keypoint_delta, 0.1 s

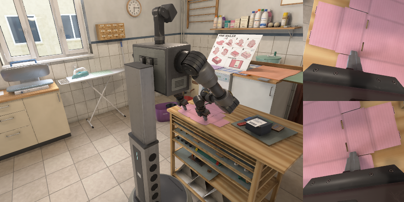R 405 742 1289, 38 89 24, 53 0 -85, 0. L 275 742 1495, 38 90 24, 54 0 -84, 0. Base. Camera 1609, -2 40 92, 100 6 0

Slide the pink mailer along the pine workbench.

R495504495498502499498502499 L492506496498500498499500498 B466500500
